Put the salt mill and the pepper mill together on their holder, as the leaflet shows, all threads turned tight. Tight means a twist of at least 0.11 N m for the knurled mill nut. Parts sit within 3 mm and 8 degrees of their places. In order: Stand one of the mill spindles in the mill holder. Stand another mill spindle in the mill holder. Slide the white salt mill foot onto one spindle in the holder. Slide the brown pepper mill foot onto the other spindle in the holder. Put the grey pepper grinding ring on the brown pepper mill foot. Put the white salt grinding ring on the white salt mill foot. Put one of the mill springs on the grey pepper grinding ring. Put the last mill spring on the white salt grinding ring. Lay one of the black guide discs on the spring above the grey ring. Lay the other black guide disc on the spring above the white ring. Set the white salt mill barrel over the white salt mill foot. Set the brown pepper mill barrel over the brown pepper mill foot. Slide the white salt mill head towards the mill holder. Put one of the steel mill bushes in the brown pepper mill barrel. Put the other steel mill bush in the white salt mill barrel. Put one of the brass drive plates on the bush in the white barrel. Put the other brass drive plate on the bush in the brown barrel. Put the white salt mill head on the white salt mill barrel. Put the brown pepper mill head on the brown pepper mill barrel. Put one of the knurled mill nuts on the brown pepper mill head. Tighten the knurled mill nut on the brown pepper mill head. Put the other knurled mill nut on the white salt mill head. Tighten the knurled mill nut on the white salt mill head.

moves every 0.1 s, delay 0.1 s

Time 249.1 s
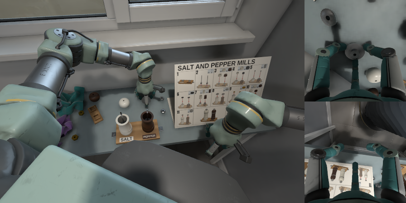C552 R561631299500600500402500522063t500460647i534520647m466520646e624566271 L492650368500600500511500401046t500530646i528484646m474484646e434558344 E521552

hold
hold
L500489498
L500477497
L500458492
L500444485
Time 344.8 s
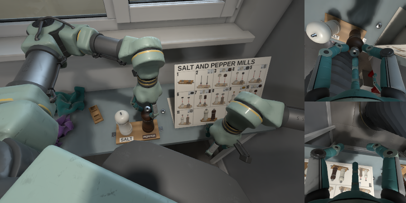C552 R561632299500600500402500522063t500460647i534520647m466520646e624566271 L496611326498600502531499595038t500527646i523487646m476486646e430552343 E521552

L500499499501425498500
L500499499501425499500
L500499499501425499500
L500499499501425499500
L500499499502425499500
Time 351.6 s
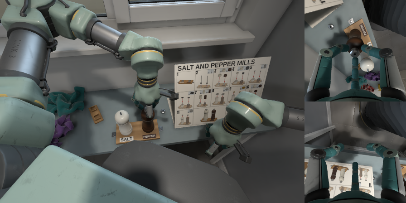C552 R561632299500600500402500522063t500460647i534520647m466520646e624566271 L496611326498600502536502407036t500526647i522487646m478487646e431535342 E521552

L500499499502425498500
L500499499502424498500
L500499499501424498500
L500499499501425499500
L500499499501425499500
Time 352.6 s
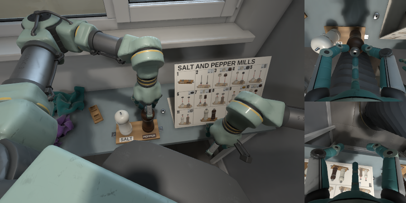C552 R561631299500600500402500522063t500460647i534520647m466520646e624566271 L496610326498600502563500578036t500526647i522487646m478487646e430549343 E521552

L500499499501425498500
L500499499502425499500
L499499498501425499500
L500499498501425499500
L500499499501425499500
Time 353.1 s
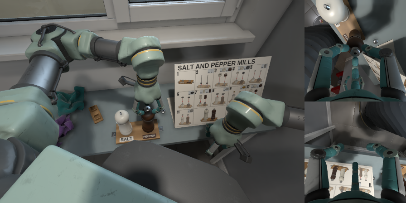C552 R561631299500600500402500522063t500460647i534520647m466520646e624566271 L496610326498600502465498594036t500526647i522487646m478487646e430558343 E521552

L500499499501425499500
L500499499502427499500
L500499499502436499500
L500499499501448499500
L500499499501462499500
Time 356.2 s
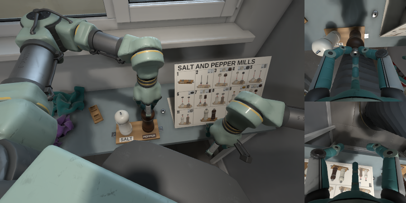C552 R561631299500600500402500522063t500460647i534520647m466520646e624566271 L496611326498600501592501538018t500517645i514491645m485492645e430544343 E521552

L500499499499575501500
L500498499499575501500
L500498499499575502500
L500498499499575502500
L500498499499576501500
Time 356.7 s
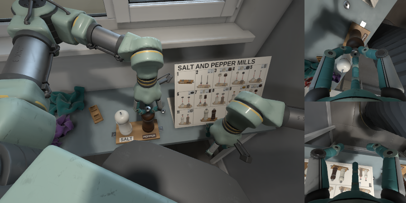C552 R561631299500600500402500522063t500460647i534520647m466520646e624566271 L496611326498600502580503440018t500517645i514491645m485492645e431537342 E521552

L500498499499576501500t500480489i477517483m526513482
L499499499499575501500
L500499499499575501500
L500499499499575501500
L500499499499575502500
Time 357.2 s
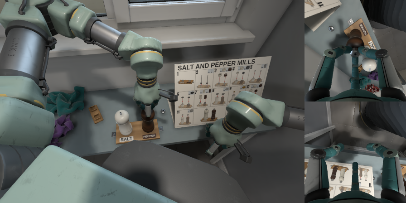C552 R561631299500600500402500522063t500460647i534520647m466520646e624566271 L496611326499600502488502401018t500517645i515491645m485492645e432531341 E521552

L499498499499574502500
L500498499499565501500
L500498499499553501500
L500499499499539501500t500482491i479515485m523512485
L500498499500528501500t500487494i484512490m518509490
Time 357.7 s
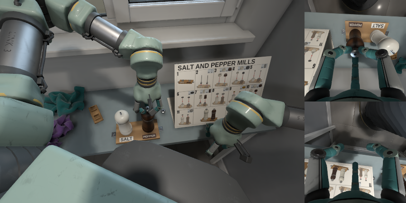C552 R561631299500600500402500522063t500460647i534520647m466520646e624566271 L496611326498600502417499444018t500517645i515491645m485492645e434526340 E521552

L500499499500517500500
Lt500486493
hold
L499498499500501500500
hold
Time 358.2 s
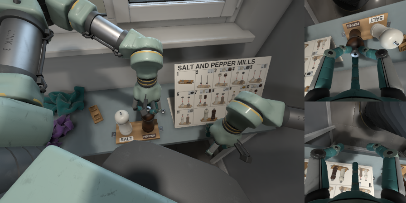C552 R561631299500600500402500522063t500460647i534520647m466520646e624566271 L496611326498600502410499457019t500517646i515492645m485492645e434525340 E521552

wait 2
L500498499500498500500t500493497i491506496m510505496
L499498499500495500500t500499500i499500500m501500500
L499498499501489500500t500502500i501499500m499499500
L499499499501480500500t500503500i502499500m498499500
L499499499501463499500t500504499i503499499m497499499
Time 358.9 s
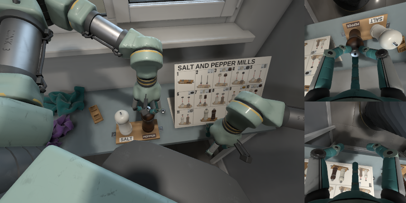C552 R561631299500600500402500522063t500460647i534520647m466520646e624566271 L496610326498600502413499451023t500519646i517490646m483490646e434526340 E521552

L499499499501445499500t500505500i505498500m495497500e498509502
L499499499501433499500t500505500
L500499499501428499500i504498501
L500499499501426499500
L500499499502425498500
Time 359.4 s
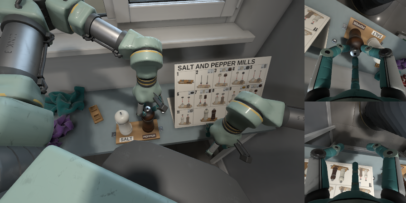C552 R561631299500600500402500522063t500460647i534520647m466520646e624566271 L496611326498600501474501404034t500525646i522488646m479488646e432530341 E521552

L500499499502425498500i501499500m499499500
L499499498502425499500
L500499498501425499500
L500499499501425499500
L500499499502424499500
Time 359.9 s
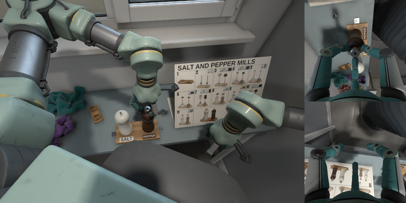C552 R561631299500600500402500522063t500460647i534520647m466520646e624566271 L496611326498600501570502429036t500526646i523487646m478487646e431537342 E521552

L499499499502424499500
L500499499502425499500
L500499499502425498500
L500499499502425498500
L500499499501425498500
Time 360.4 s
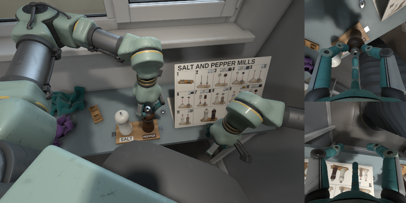C552 R561631299500600500402500522063t500460647i534520647m466520646e624566271 L496611326498600502597501525036t500526646i523487646m477487646e430545343 E521552

L500498499501425499500
L500499499501425499500
L500499499501425499500
L500499499502425499500
L499499499502425499500
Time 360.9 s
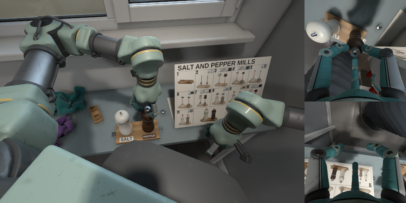C552 R561631299500600500402500522063t500460647i534520647m466520646e624566271 L496611326498600501527499596036t500526646i523487646m477487646e429553343 E521552

L499499498502425499500
L500499498501425499500
L500499498501425498500
L500499499501425498500
L500499499501427499500
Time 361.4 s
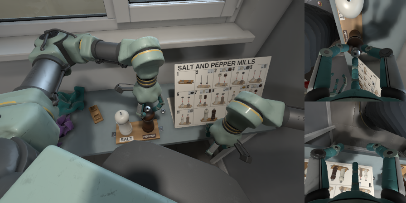C552 R561631299500600500402500522063t500460647i534520647m466520646e624566271 L496611326498600502431498572036t500526646i523487646m477487646e430562342 E521552

L500499499501435499500
L500499499501446499500
L500499499501460500500
L499499499501472500500
L500499499500483500500
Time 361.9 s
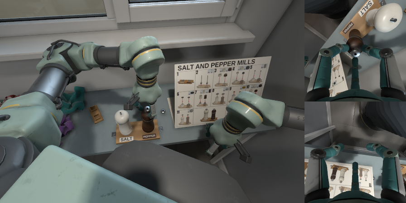C552 R561631299500600500402500522063t500460647i534520647m466520646e624566271 L496611326498600502400498501036t500526646i523487646m477487646e431568342 E521552

hold
L500498499
hold
hold
L499499499501502500500t500496500i496502500m503502500
L500499499501505500500
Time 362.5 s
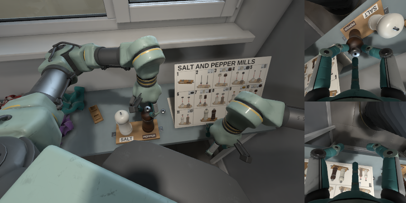C552 R561631299500600500402500522063t500460647i534520647m466520646e624566271 L496611326498600501401498490036t500526646i523487646m477487646e431569342 E521552

L500499499500512500500
L500499499500520500500t500496500i496502500m503502500
L500499499499538501500i496502500m503502500
L499499499499554501500t500496500i496502500m503502500
L499499499499567501500m503502500
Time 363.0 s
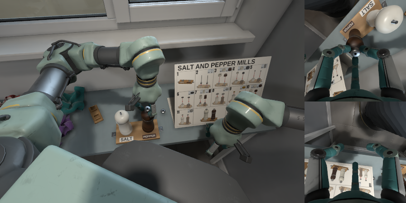C552 R561631299500600500402500522063t500460647i534520647m466520646e624566271 L496611326498600502402498518024t500519646i517490646m482489646e431565342 E521552

L499499499499572501500t500495498i493505496m507504497
L500499498499574501500t500487493i482511489m518510490
L500498498499575501500t500479488i474516481m527515482
L500498499499575501500m526514482
L500498499499575502500
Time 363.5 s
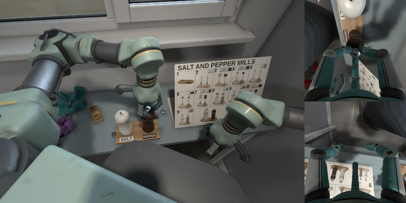C552 R561631299500600500402500522063t500460647i534520647m466520646e624566271 L496611326498600502472498596018t500517645i514491645m484492645e429556343 E521552

L500498499499573502500
L500498499499571502500m525513483
L500498499499569501500
L500498499499566501500
L499498498499564501500
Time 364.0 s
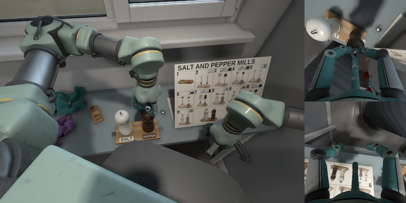C552 R561631299500600500402500522063t500460647i534520647m466520646e624566271 L496611326498600502557499582018t500517645i514491645m484492645e430548343 E521552

L499498499499561501500
L500499498499559501500
L500499499499556501500
L500499499499554501500
L500498499499552501500i476516483m526512483
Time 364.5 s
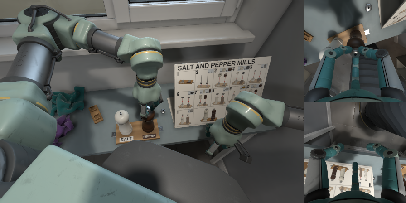C552 R561631299500600500402500522063t500460647i534520647m466520646e624566271 L496611326498600502599501513018t500517645i514491645m484492645e430542342 E521552

L499498499499550501500
L500498499499548501500
L500498499499546501500
L500498499500544501500
L500498499500542501500
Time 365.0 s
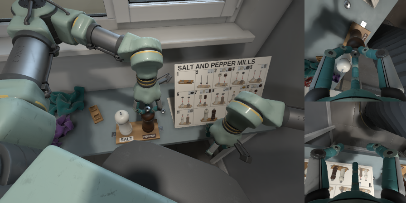C552 R561631299500600500402500522063t500460647i534520647m466520646e624566271 L496611326498600501585502448018t500516645i514492645m485491645e431538342 E521552

L499498499500541501500
L499498499499540501500
L499499499499540501500
L500499499499539500500
L500499499499539500500
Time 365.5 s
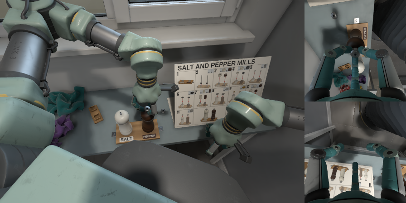C552 R561631299500600500402500522063t500460647i534520647m466520646e624566271 L496611326498600502543502410018t500516645i514492645m485491645e431534342 E521552

L500498498499539501500e504489499
L500498499500539501500
L500498499500539501500
L500498499500539501500
L499498499499539501500
